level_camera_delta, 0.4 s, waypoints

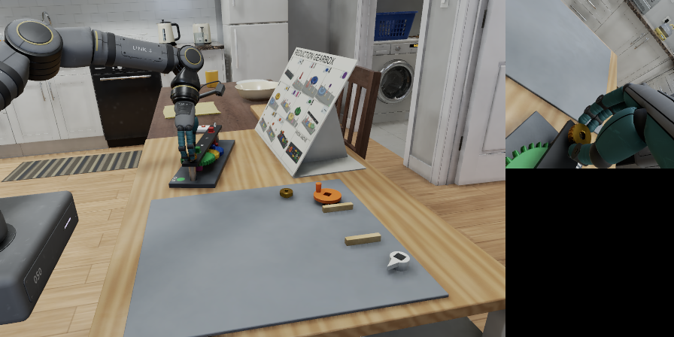R -154 281 777, 0 100 0, -8 0 -100, 24, tips 12 20 105, 20 57 106, 6 57 106. Base. Camera 363, -2 39 92, 100 4 0

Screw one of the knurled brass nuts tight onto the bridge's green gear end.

R500499500500412499512t501495500i500506500m500507499 B500500500
